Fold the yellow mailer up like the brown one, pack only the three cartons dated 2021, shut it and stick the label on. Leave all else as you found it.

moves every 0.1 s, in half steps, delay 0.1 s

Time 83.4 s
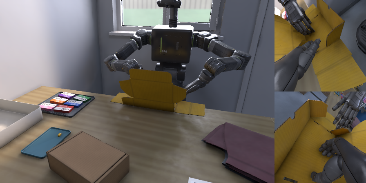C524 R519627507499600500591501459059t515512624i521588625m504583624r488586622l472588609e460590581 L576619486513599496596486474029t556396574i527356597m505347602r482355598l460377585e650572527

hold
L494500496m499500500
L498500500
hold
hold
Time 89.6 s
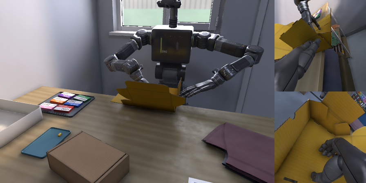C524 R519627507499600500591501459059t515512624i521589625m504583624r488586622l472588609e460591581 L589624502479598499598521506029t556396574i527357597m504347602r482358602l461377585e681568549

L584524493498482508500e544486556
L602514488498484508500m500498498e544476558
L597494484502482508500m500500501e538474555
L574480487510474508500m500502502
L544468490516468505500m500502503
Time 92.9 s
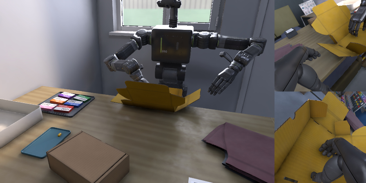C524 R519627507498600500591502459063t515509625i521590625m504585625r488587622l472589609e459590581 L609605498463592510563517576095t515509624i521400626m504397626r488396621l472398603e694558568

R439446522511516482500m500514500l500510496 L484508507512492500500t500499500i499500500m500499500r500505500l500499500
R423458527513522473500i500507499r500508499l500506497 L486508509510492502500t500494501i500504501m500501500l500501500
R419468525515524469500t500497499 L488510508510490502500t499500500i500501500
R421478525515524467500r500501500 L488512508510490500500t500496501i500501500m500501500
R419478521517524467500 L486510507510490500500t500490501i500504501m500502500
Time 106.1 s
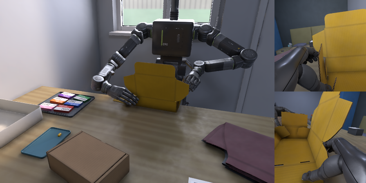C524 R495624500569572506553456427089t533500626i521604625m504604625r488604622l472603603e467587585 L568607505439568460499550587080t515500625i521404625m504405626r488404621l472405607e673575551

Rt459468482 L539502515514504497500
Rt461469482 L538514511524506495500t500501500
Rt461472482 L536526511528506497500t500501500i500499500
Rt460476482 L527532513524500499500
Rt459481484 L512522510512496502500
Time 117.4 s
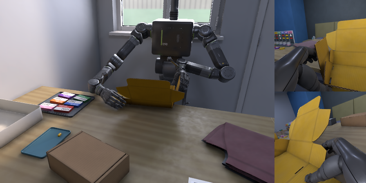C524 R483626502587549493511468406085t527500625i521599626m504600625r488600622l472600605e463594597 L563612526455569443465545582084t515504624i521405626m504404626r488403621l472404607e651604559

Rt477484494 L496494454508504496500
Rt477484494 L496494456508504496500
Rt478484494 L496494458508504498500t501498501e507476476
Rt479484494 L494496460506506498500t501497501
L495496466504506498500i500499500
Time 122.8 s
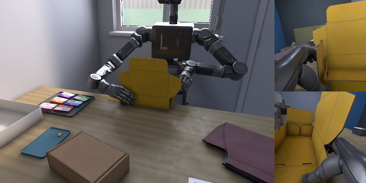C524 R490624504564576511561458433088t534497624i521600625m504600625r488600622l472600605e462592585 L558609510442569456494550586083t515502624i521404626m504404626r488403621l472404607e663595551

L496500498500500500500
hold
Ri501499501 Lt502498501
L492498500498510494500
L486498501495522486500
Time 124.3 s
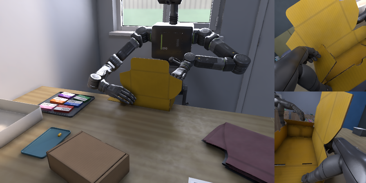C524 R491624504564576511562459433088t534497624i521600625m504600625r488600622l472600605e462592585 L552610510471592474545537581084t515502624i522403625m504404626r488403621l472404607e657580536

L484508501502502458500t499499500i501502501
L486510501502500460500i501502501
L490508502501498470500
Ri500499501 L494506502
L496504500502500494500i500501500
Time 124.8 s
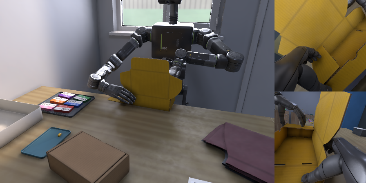C524 R490624504564576511562458433088t534497624i522599625m504600625r488600622l472600605e462592585 L550611510498597474554523581084t515503624i522404626m504404625r488403621l472404607e643574528

L498504500
Lm501500500
L500504502502506498500t500501500i500499500m501498500r500498500l500497499
L504506502502518496500i500498500
L508506504500528492500i500498500m501498500
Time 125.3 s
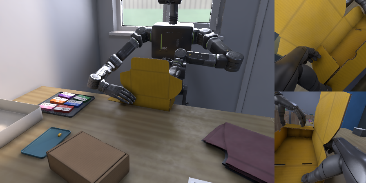C524 R490624504564576511562458433088t534497624i521600626m504600625r488600622l472600605e462592585 L550611510498597474556522580085t515503624i521404626m504403625r488403621l472403606e642574528

L512508504500534490500t500501500i500499500
L510508504502536492500
L510508500506536494500e540474508
Ri500498500 L510508498508536494500m500502500e538470509
L510508496510536494500
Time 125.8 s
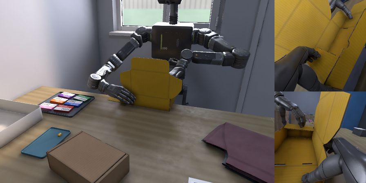C524 R491624504564576511562458433088t534497624i521600626m504600625r488600622l472600605e462592585 L552612510496597475577519561090t515505624i521401625m504400625r488402621l472402605e651570530

L508506496508532496500i500503500m501503500
Li500503501m501504501
Lm501504501
Ri501499500 Lm501504501
L500506502m501504500
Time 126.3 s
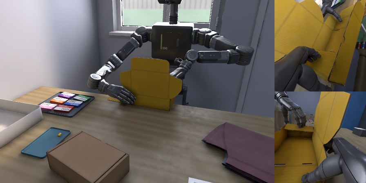C524 R491624504564576511562458433088t534497624i521599625m504600625r488600622l472600605e462592585 L554612509494598479587516547088t515505624i521402626m504401625r488402621l472402605e656565531

L500506502504502498500t500498500m500504500r500502500
L498508498504510498500t500492500i500506499m500508500r500508500l500504502
Ri500499500 L498508494504522500500t500488500i500510499m500513500r500513500l500508503
L496508490504532500500t500488500i500510499m500513500r500513500l500508503
L496508488506536500500t500488500i500511500m500513500r500512500l500509502
Ri501500501 L494508488506536500500t500489500i500514500m500512500r500512500l500511501
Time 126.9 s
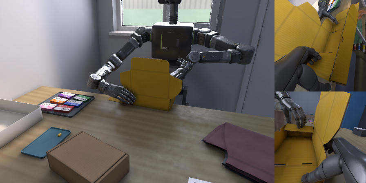C524 R491624504564576511562458433088t534497624i521599625m504600625r488600622l472600605e462592585 L553613508491598481592516536069t515494624i521411625m504408625r488413621l472409608e658564532

L494510490506534500500t500489500i500513501m501512501r500512500l500514500
L492510490506534498500t500491500i500512500m501512500r500511500l500512500
L490512488506534496500t500503500i500505500m501512500r500504500l500506500
L489512484508534494500i500506500m500510500r500504500l500506500
L487514482510534494500t501494499i500503499m500499500r500500501l500503500e463504483
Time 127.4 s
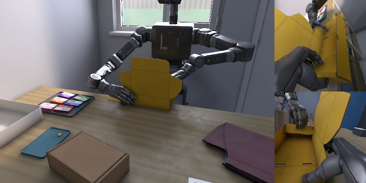C524 R491624504564576511562458433088t534497624i521600626m504600625r488600622l472600605e462592585 L551613505486598487598515508042t515484625i521429625m504425625r488429621l472425609e656560530

L487512482512534492500
Ri500499500 L487510484510534492500
L487510486510532492500t500491499i500502500m500501500r500501500l500502500
L488514488510530490500
L490518490506522488500i500503500
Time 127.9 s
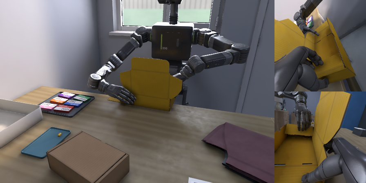C524 R491624504564576511562458433088t534497624i521599626m504600625r488600622l472600605e462592585 L549615501489599498598510482041t516483624i521431624m504424625r488429622l472429609e646562526

L494520494500512488500t499491499i500503500r500501500
Ri501500500 L498522496498504488500t499489499m500501500r500502500
L500524498498502488500t500488498i500504499m500502499l500502500
L500526498t500487498i500505499m500503499
L500526500t501487498i500506499m500503500r500502499l500502500
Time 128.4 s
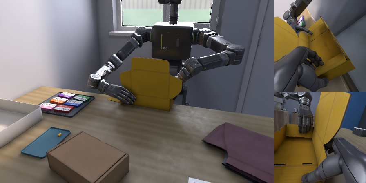C524 R491624504564576511562458433088t534497624i521600625m504600625r488600622l472600605e462592585 L549619499498600500596502472034t515480624i521434625m504427625r488432622l472431609e639562524

L502526502t501487498m500503500
L504524502t501487497i499505499m500503500l501502500
L502518502t501486497i499506499m500504499l501503500
Lt501486497i500507499
Ri500499499 L496506504t501486497i500506499m500503500l500502500
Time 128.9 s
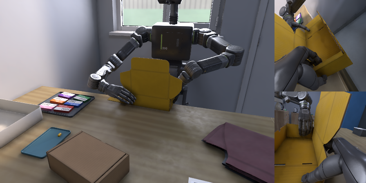C524 R491624504564576511562458433088t534497624i521600625m504600625r488600622l472600605e462592585 L550623498500600499596500472022t515473623i521440624m504432624r488433621l473434609e639564525

Li500504499m500502500l500502500
Lt501492499i500501500
Lt500496500i500498501m500499501r500499501
Ri501500501 L494506504t501491498i500502499m499500500r500500501l500501500
L498504502502502500500t502480493i500508497m500503499r500502500
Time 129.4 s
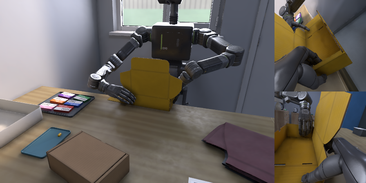C524 R491624504564576511562458433088t534497624i521599624m504600625r488600622l472600605e462592585 L551623498500600499596500472019t515472624i521442624m504435624r488433621l473437609e640565525

L502502502502502502500t502478493r500503499
L502500500502502504500t502477493i499511497m501505499r500503499l500502500
L502498502502502504500t502479493i499511496m500504499
L502498502502502504500t502479492i499513495m500504499r500502500l500503500
L500498502502502504500t502479491i499512495m500504499l500503500
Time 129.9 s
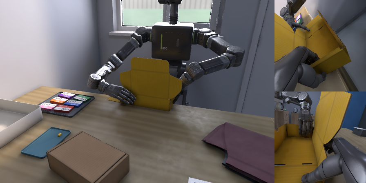C524 R490624504564576511562458433088t534497624i521600625m504600625r488600622l472600605e462592585 L552624497498600500596502471008t516465622i521445623m504439623r488436621l473439609e641565525

L500498500502502504500t502479492i499514495m500504500r500502500l500503500
L502496500t502478491i499516494m500503500r500502500l500503500
Lt503476490i500518493m500504499
Lt503475489i500521491m500506498r500502500l501503499
Lt503474488i499522490m500507497r500502499l501504499
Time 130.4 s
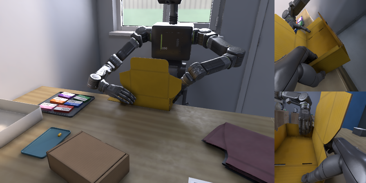C524 R490624504564576511562458433088t534497624i521600625m504600625r488600622l472600605e462592585 L552623497495600501595505470004t515462622i520444625m504442623r488439621l472441610e642566526

Lt502472487m500507497r500503499
Lt503471486i499523489m501507497
Ri500499501
hold
L500506500e500494498
L500514500498500496500
Rt480486496 L500518500498500494500
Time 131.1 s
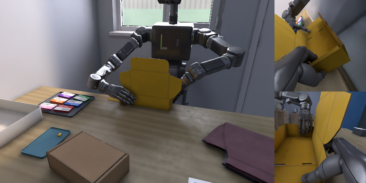C524 R490624504564576511562458433088t534497624i521600626m504600625r488600622l472600605e462592585 L552623497495600501595505470004t515463623i520445625m505443623r488441620l472442609e642566526

Ri500499500 L500524500498498492500
L498530500495498484500
Ri501498499 L498534500493500474500t504468484i500520491r500501500
L496536500493500466500
L496538500491500464500
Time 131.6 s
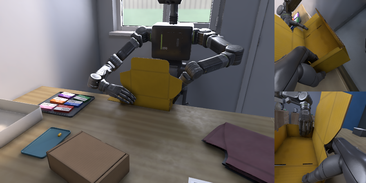C524 R491624504564576511562458433088t533497624i520600626m504600625r488600622l472600605e462592585 L552624497504600497595496470004t515463623i520445625m505444623r488442620l472443609e638563524

Ri502499500 L498536500491500464500
L498534500491500466500
Ri502499501 L500534500493498466500
Ri502499501 L500534500493498466500
L504532498493500472500
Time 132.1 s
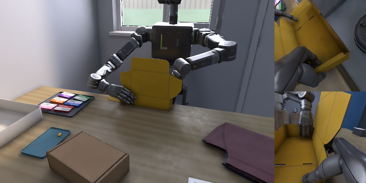C524 R491624504564576511562458433088t533497624i520600625m504600625r488600622l472600605e462592585 L551626498529595489591469472005t515465623i519447624m505445622r488442620l473444609e627557522

Ri502498501
L504530498
hold
hold
L504530500497498482500e472496499
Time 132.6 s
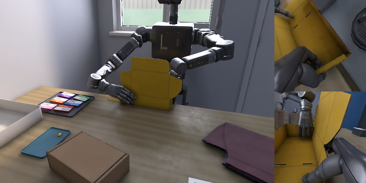C524 R491624504564576511562458433088t533497624i521600625m504600625r488600622l472600605e462592585 L552626497535593487589463472006t515465623i518445625m505443622r488442620l473444609e624556521

L502532500495498476500
Ri503498500 L502534500495500472500
L500534500495500470500
L500534500493500468500
Ri503499501 L500534500493498468500
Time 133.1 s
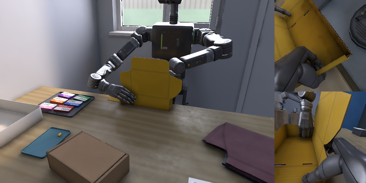C524 R491624504564576511562458433088t533497624i521599625m504600625r488600622l472600605e462591585 L552626497540591486586458473008t516465622i518444625m505441623r488442620l473444609e621555521

L500534502
L500534502495498472500
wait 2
L502534500497500480500t503469488i501519492m499508499
L502532500500500490500t503472490i501518493m499507499
L504530500502500496500t503474491i502517494m500506499
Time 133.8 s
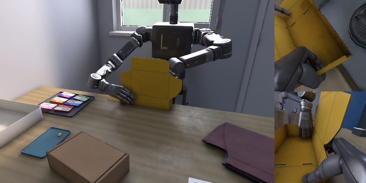C524 R491624504564576511561458433088t533497624i521599626m504600625r488600622l472600605e462591585 L552626497540591486586458473008t516465622i518444625m505441623r488442620l473444609e621555521

Ri502499500 L504530498504498502500t503475492i503515495
L506528498504498506500t502476492m500504499r500500501
L508528500506500510500t501476492i499513495
L508526500507502514500t501477492
L508524500509500516500r500501500
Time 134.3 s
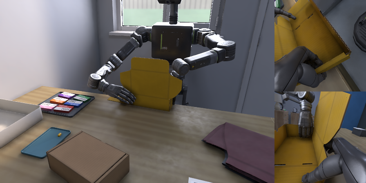C524 R490624504564576511561458433088t533497624i522600625m504600625r488600622l472600605e462592585 L551626497529595490591469472006t516466623i521446625m504444624r488442621l473444609e627558522

L508522500509500518500t502478492e530522507
L510520498509500520500
L508520498507500522500r500501500
L508518498507500520500i500511496
Ri501499500 L506518500507500514500
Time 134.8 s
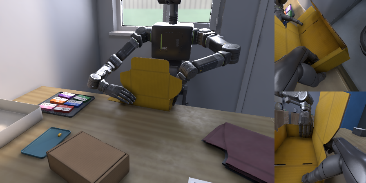C524 R490624504564576511561458433088t534497624i522600625m504600625r488600622l472600605e462592585 L551627497511599496595488470005t515465624i520446625m504445623r488443621l473444609e635562523

hold
Ri500499500
hold
L504518500500500498500
R496516504496498500500 L504522500
R490498500498500500500 L504524500
R468484501500500500500 L504526502
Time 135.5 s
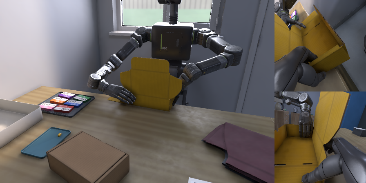C524 R491624504564576511562458433088t533497624i521599625m504600625r488600622l472600605e462592585 L552627497504600497595495470005t515464623i520446625m504444624r488443621l473444609e638564524

R438478506t484488496 L504526502
R415474515t489494497
R407468528t496503502i499501500
R421460539498500504500t501509504e459470528 L504526502
R454458548498502510500t502510504e444492564
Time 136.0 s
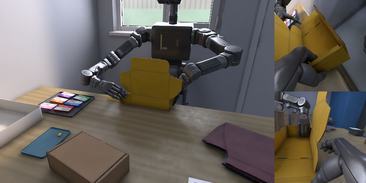C524 R476618507564576511561458433096t513484620i522599625m504600625r488600622l472600605e458586585 L552627497504600498595496470005t515465623i520446625m504444624r488443621l473444609e638565524

R482458555499504516500t500507502
R508460558499508522500t501503501
R528458559499510526500
R546460562499510528500
R557458570497510532500
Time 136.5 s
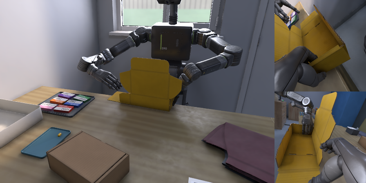C524 R471609520552585507564467430091t515494624i521600625m504600625r488600622l472600605e444585605 L552627497504600498595495470005t515465624i520447625m504444624r488443621l473444609e638565524

R557458568497508532500
R540472544499504522500
R519488517500502508500
R504498500500500500500
hold
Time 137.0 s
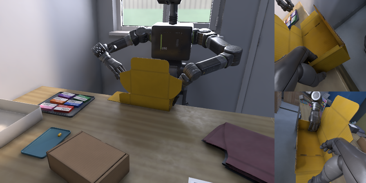C524 R480601533533594503565480427091t515494625i521600625m504600625r488600622l472600605e437579621 L552627497504600497595495470005t515465624i520447625m504444624r488443621l473444609e638565524

Ri500499500
R524500495498506504500t500506500i500494500m500494500r500495500l500495502
R560500492492514510500t500511500i500488500m500489500r500489500l500490504
R588498489489520514500t500511500i500488500m500488500r500489500
R598496488487522515500t500510500i500488500m500488500r500489500l500493502
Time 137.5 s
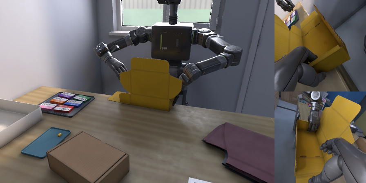C524 R485601532531595500562480425080t515499625i521594625m504594625r488595622l472595607e437579621 L551627497504600498595495470005t515465624i520447625m504445624r488443621l473444609e638565524

R598496488485522515500t500511500i500488500m500488500r500489500l501490501
R596498488485522515500t500511500i500488500m500488500r500488500l500487501
R594500488486524513500t500510500i500488500m500488500r500488500l500487500
R592502488486526509500t500509500i500495500m500495500r500494500l500495500
R588504491486528507500t500508500i500496500m500495500r500494500l500496500
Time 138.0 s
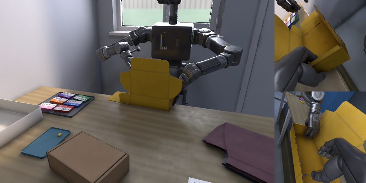C524 R510601529516597483548477416042t515517625i521573625m504574626r488575622l472576609e442585612 L552627497504600497595495470005t515465624i520447625m504444624r488443621l473444609e638565524

R584506493486528505500t500508498i500494499m500497499l500497500
R578506495486528501500t500501500i500498500m500497500l500497500
R576508495486528499500t500505499i500497500m500498500
R572510495486528499500t501514497i500494499m500496499
R570510497486528499500t500499500i500501500m500501500
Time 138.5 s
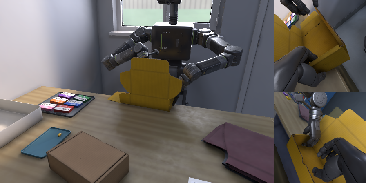C524 R528602527509595470530468410031t515523624i521569625m504570625r488571622l472573609e454597601 L552627497504600497595496470005t515465624i520447625m504444624r488443621l473444609e638565524

R568510497486528497500t499496501m500501500e585550463
R568510497486528497500t499491502e589544467
R564510492486528497500
R562512488488528498500
R551514482490526498500
